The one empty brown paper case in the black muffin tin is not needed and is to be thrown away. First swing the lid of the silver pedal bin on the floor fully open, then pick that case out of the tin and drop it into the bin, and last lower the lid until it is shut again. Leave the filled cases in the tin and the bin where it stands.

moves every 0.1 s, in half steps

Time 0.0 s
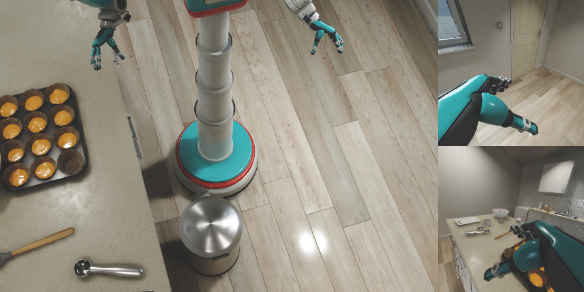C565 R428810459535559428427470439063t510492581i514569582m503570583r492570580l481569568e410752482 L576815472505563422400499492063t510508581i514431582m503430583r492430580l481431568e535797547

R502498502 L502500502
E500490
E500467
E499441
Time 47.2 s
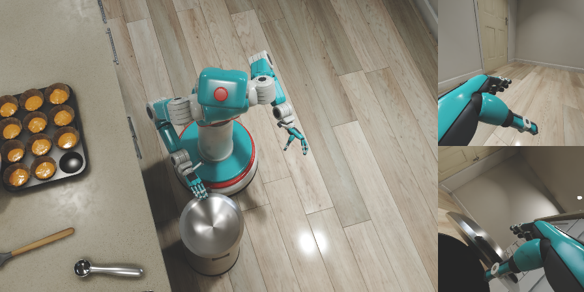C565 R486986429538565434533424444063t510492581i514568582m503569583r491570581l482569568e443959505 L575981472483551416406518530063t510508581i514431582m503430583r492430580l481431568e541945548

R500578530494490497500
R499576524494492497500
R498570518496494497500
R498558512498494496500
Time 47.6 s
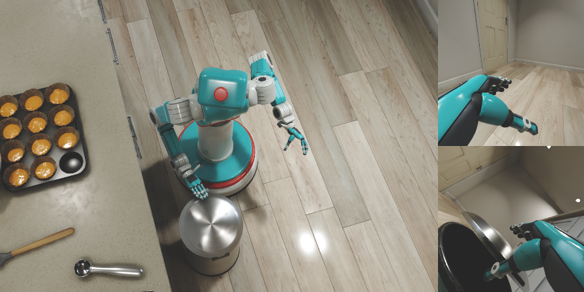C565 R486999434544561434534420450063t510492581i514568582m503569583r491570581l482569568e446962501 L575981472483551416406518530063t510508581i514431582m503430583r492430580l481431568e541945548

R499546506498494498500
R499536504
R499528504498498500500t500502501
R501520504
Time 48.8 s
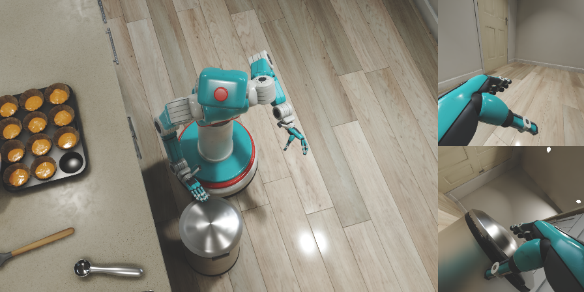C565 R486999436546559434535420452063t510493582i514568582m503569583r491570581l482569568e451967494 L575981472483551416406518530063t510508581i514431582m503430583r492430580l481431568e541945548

R499506504t500499500
R495504509
R489500511
R476488517
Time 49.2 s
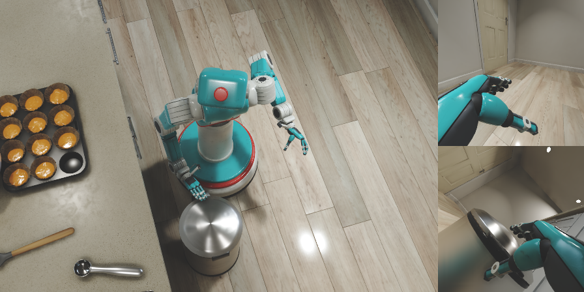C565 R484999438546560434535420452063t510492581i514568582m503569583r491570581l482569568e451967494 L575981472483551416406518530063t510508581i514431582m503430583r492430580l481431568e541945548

R464470521
R459442511
R462422499
R473430493
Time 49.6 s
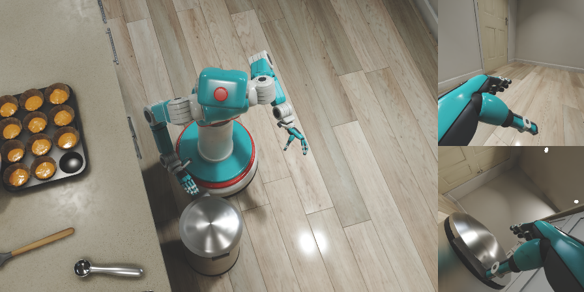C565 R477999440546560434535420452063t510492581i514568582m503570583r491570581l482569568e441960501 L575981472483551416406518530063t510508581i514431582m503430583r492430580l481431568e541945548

R483452496
R492476499500500498500
R496492501
hold
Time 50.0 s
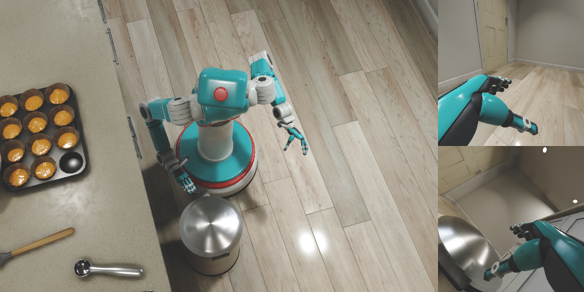C565 R475998439547559435534420452063t510492581i514568582m503569583r491570581l482569568e438956503 L575981472483551416406518530063t510508581i514431582m503430583r492430580l481431568e541946548

R500498500
hold
hold
hold
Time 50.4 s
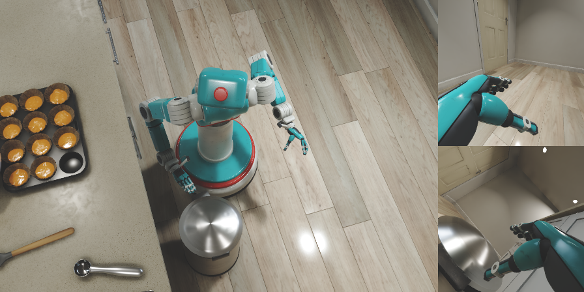C565 R475998439547559435534420452063t510492581i514568582m503569583r491570581l482569568e438956503 L575981472483551416406518530063t510508581i514431582m503430583r492430580l481431568e541946548

hold
hold
hold
hold
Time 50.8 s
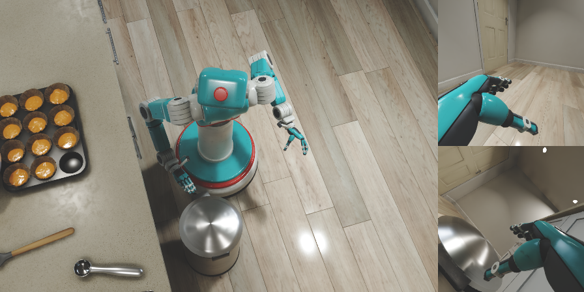C565 R475998439547559435534419452063t510492581i514568582m503569583r491570581l482569568e438956503 L575981472483551416406518530063t510508581i514431582m503430583r492430580l481431568e541946548

done
